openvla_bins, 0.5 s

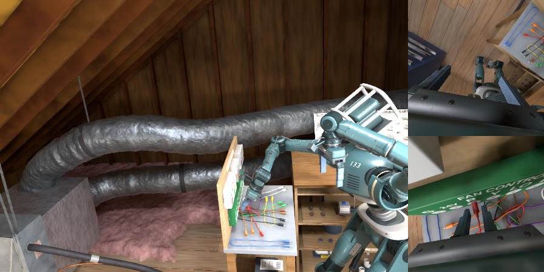R 205 364 1787, -42 81 41, 25 -33 91, 25. L 461 146 1248, 11 94 32, -14 -31 94, 110. Base. Camera 1038, -11 -94 -32

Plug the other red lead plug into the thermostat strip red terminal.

159 116 110 118 187 103 59 128 128 128 128 128 128 255 128 128 128
